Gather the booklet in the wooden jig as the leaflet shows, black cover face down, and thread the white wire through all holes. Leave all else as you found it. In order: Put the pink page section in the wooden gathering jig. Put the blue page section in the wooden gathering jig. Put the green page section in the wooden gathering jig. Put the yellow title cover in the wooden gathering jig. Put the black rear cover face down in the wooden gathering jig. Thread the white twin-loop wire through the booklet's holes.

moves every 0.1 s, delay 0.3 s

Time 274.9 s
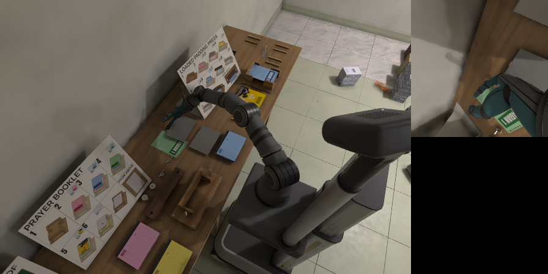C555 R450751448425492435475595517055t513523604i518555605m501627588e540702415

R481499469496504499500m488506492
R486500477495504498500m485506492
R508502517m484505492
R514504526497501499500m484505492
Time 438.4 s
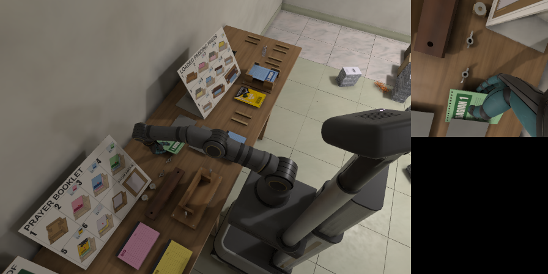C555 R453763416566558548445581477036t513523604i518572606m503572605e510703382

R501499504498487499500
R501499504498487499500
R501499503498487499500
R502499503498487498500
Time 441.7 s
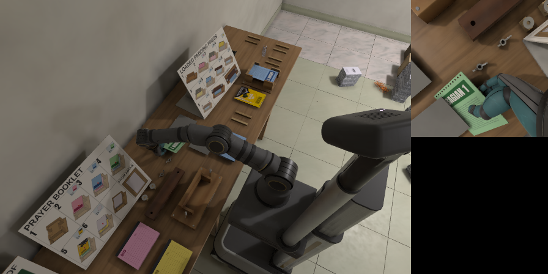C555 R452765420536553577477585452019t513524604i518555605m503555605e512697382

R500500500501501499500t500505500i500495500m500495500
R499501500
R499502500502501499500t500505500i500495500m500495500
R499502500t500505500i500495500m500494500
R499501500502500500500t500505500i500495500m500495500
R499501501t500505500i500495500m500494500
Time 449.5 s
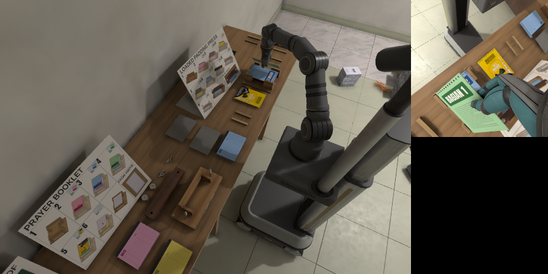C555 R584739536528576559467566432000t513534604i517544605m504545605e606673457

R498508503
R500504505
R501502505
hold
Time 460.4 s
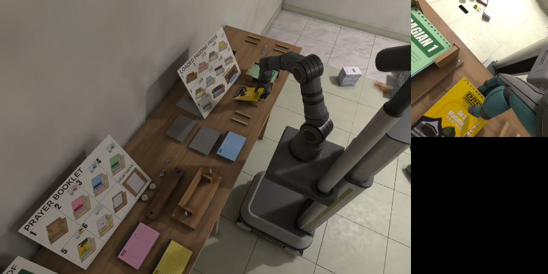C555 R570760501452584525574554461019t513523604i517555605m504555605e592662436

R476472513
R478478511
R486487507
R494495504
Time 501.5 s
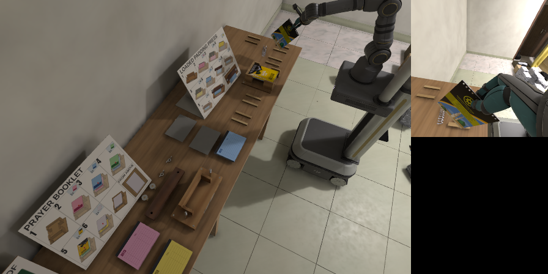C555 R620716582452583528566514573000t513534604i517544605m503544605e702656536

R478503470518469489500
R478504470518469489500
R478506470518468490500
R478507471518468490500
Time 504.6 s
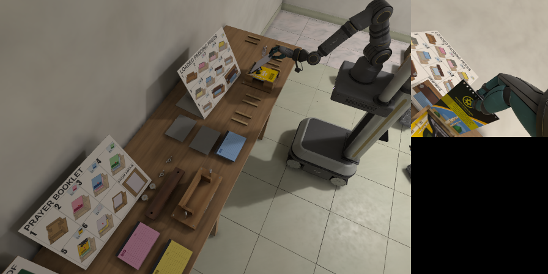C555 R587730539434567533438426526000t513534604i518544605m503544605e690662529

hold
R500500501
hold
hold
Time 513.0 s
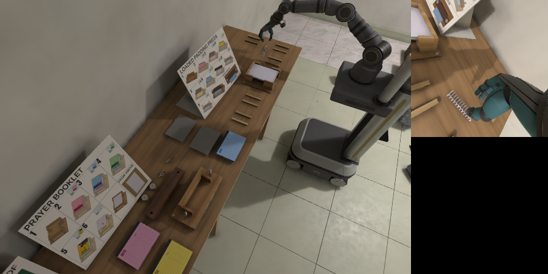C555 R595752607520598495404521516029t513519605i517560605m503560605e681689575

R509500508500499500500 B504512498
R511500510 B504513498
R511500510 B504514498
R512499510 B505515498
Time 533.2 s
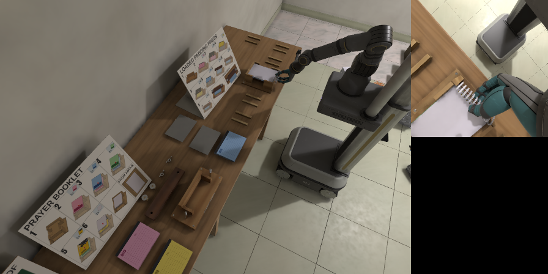C555 R603759532424551541547586481014t513525605i518551606m503552605e676663483

R499500501t502506499m500498499
hold
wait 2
R498501502502502495500
R496501502504504491500e487524469
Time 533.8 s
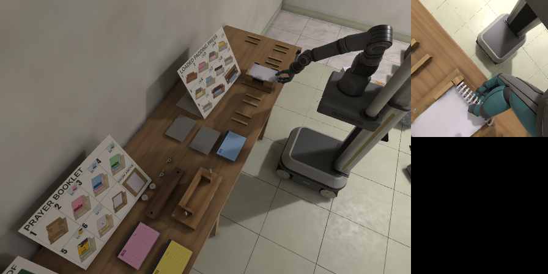C555 R603759532424551541547586481014t513524605i518551606m503551605e676663483

R496501501504503491500
hold
R500500501501500499500
hold
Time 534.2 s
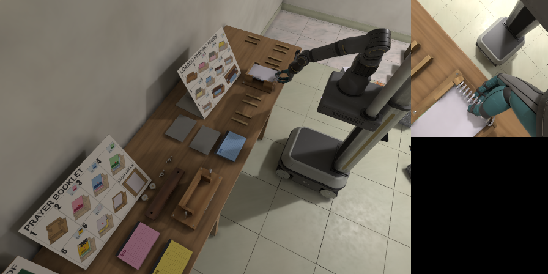C555 R602760532426553543550585481014t514524605i518551606m503551605e673667478

hold
R501501501
R501502501501501500500e499506493
R501503500e498508491
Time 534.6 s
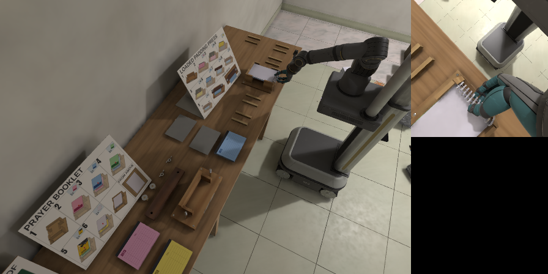C555 R602760532430555546554582483014t514524605i518551606m503551605e672670474

R500503500e498508491
R500504501e498506494
R500504501e497506495
hold
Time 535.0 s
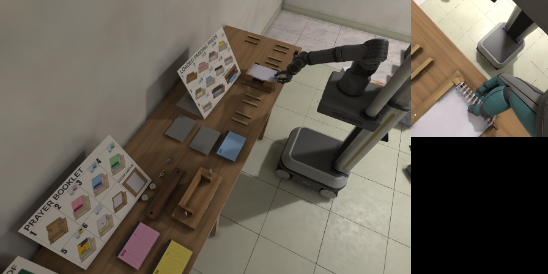C555 R602761532431555547554582484014t514524605i518551606m503551605e672672473

hold
hold
Rt500497500i500499500m500499500
Rt500496500i500499500m500499500
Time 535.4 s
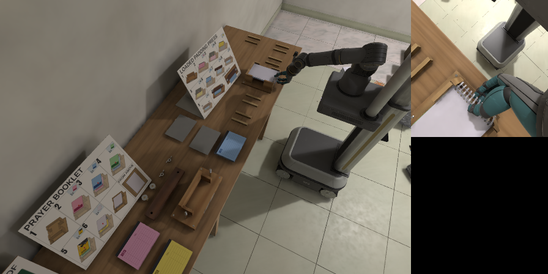C555 R602762532431555547554582484014t514524605i518551606m503551605e671674471

Rt500496500i500499500m500501500
Rt501496500m500501500
Rt500496500
Rt499496500
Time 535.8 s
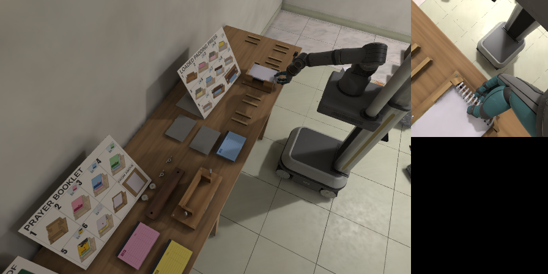C555 R602762532431555547554582484017t513522605i519551606m503550605e671674471

Rt499496500i500501500
Rt499496500
Rt499496500
Rt499496500
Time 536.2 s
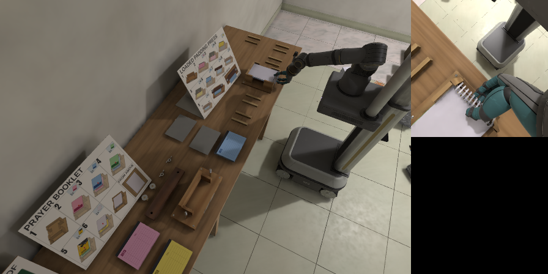C555 R602762532431555547554582484022t513517605i519551606m503551605e671674471

Rt499496500
Rt499496500
hold
hold
R499500502
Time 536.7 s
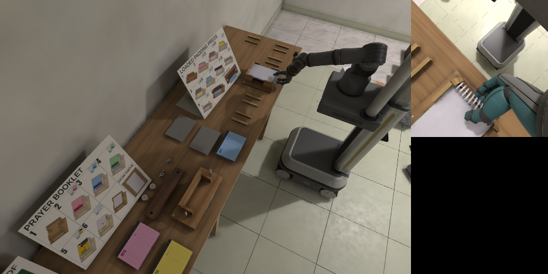C555 R602762532431555547554582484028t512511605i519552606m503551605e671674471

R499501502e498505496
Re498507494
R500501501
R500501501
R501502501t500501500
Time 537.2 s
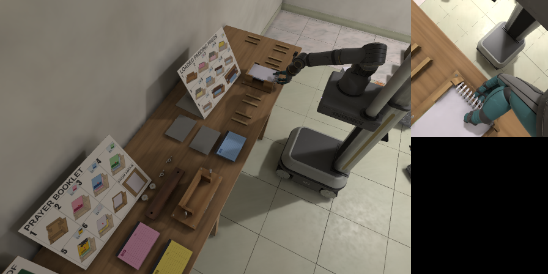C555 R602762532431555547554582484030t512509605i519552606m503551605e670674470

R501502500
R501502500
hold
R500502501
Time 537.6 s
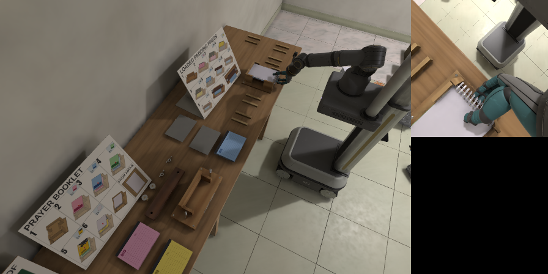C555 R602763532431555547554582484030t512509605i519552606m503551605e670676469

hold
hold
hold
R499499502
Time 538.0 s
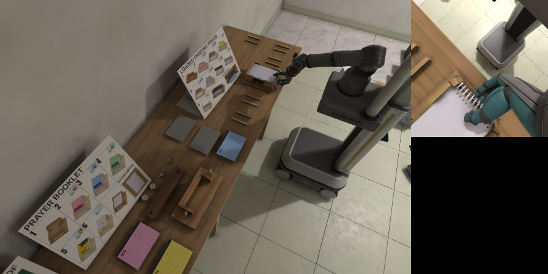C555 R602764532431555547554582484030t512509605i519552606m503551605e670676469

R498499502
R497498503
R498498502
R499497502
R500497501
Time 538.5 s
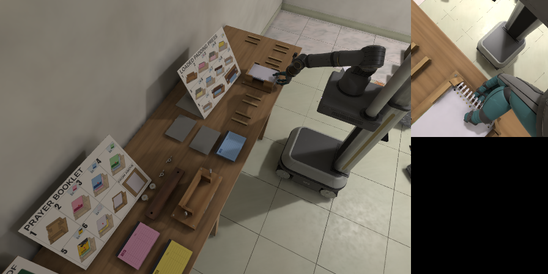C555 R602764532431555547554582484030t512509605i519552606m503551605e670676469

R501497500
R502498500
R503498500
R503499500
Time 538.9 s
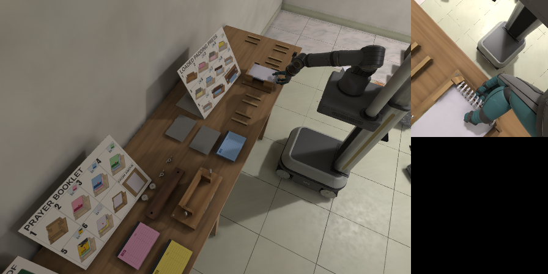C555 R601763533431555547554582484030t512509605i519552606m503551605e669676469

R502499499
R502498499
R502497499
R503497500
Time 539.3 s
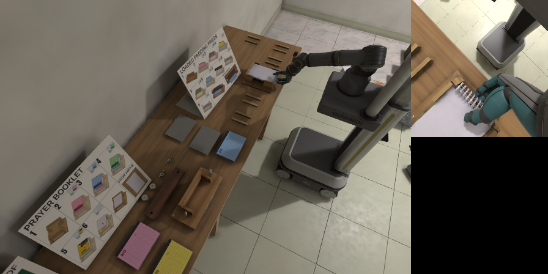C555 R602762532431555547554582483030t512509605i519552606m503551605e671675469

R502497500
R502497500
R502497500e503503495
R502497500e503505493
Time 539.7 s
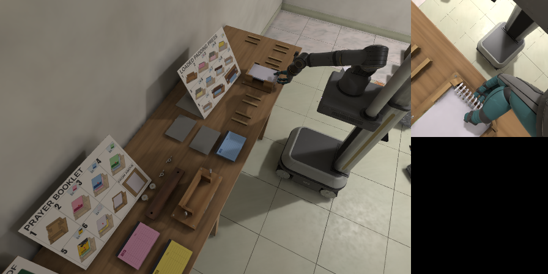C555 R603761532431555547554583484030t512509605i519552606m503551605e672675469

R502497500e503507492
R502497500e503505493
R503498500e504503494
R504498499
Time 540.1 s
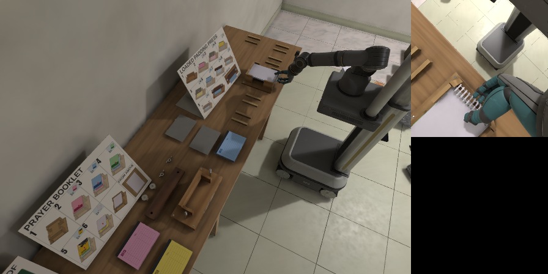C555 R604760531431555547554582484030t512509605i519552606m503551605e673676467

hold
hold
hold
R500505501
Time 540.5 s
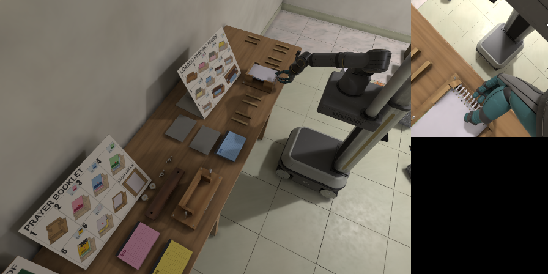C555 R605760531431555547554582484030t512509605i519552606m503551605e674677465

R500509501
R498511503
R495510504
R493507505
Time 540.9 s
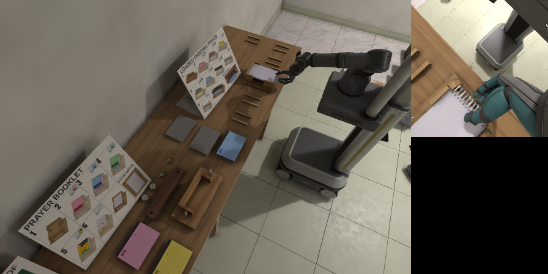C555 R605760530431555547554582484030t512509605i519552606m503551605e675677465

R493504504
R493501504
R494499504
R495498504
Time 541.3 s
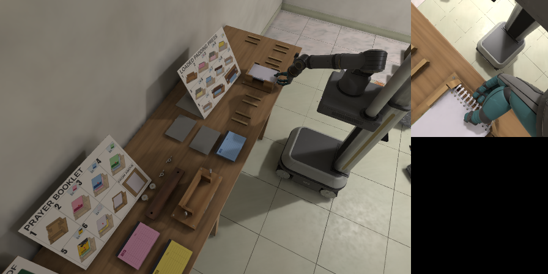C555 R603764532431555547554582483030t512509605i519552606m503551605e671678466

R497497503
R499497502
R500497501
R501497500
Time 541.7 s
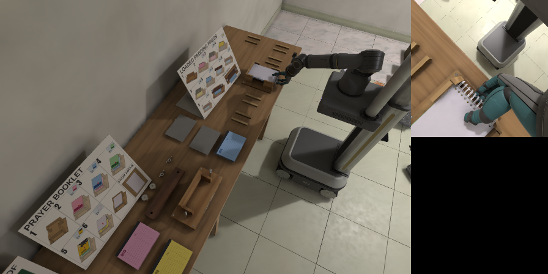C555 R601764533431555547554582484030t512509605i519552606m503551605e669679467

R503498499
R503498499
R503499499
R503498500
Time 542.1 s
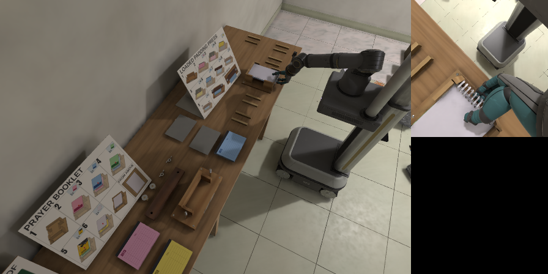C555 R601763533431555547554582484030t512509605i519552606m503551605e669679467

R503498500
R502497500
R502497499
R502497499
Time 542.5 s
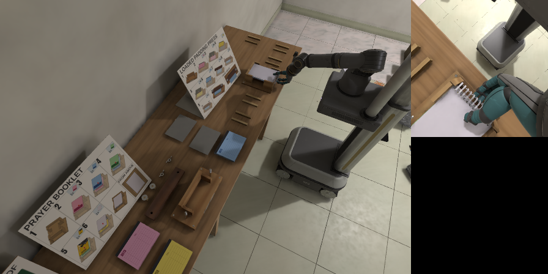C555 R602762532431555547554582484030t512509605i519552606m503551605e671678467

R502497500m500499500
R502497501
R502496501
R502496500
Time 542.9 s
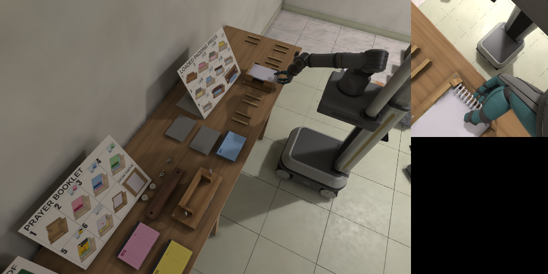C555 R603761531431555547554582484030t512509605i519552606m503551605e672678466

R502497500
R503498499
R504498499
hold
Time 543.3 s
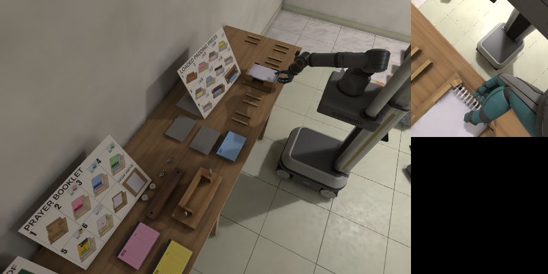C555 R604760531431555547554582484030t512509605i519552606m503551605e673677466

R501499500
hold
hold
R506492498499500500500t501507499i499510499m500511500
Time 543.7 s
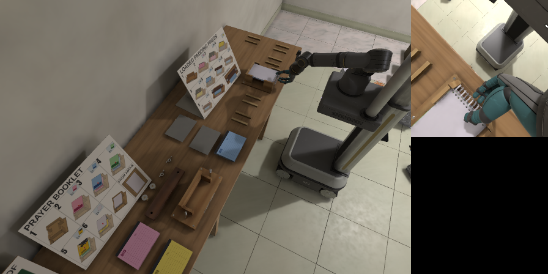C555 R605759530431555547554582484029t512509605i519552606m503551605e675677465

R511482496497500499500t501502499i499516499m500515500
R513471495493500498500t501494499i499519499m500519500
R511464497490499497500t500486500i500519500m500519500
R509461498487499496500t500483500i500518500m500519500
R508462499487499496500t500483499i500514500m500518500
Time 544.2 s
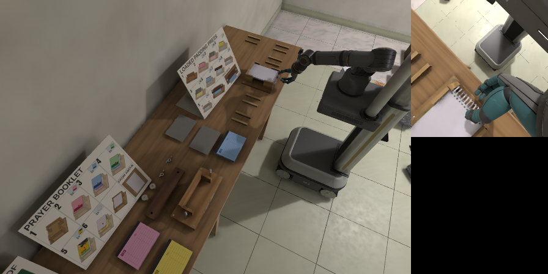C555 R607756529431556546554582483034t512513605i518560606m503559605e678675465

R505474500491500497500i500509499
Ri500505499
R500497501
hold
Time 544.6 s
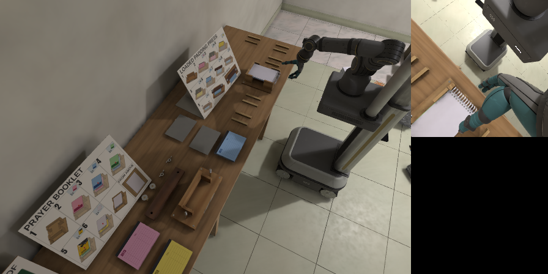C555 R611742528433566535559575470081t513492604i518585605m503586606e684669469

hold
hold
hold
hold
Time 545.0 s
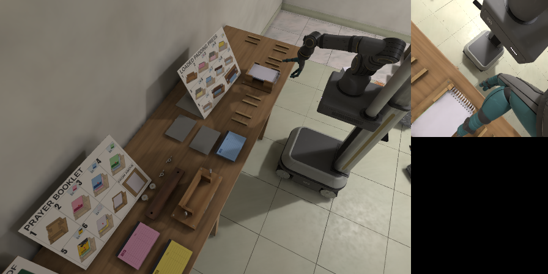C555 R612740528434567534559574469081t513490603i518589604m503589605e684668470

hold
hold
hold
hold
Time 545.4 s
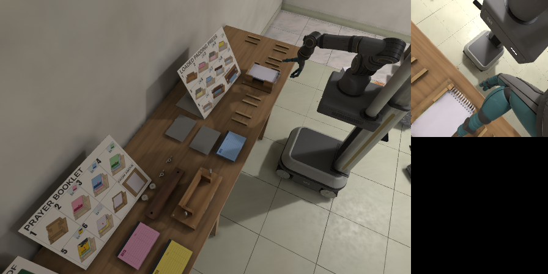C555 R612740528434567535559574469081t513489603i518589604m503589605e684668470

hold
hold
hold
hold
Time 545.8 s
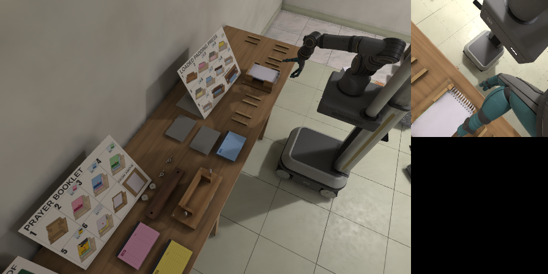C555 R611740528434567535559574469081t513489603i518589604m503589605e684668470

done
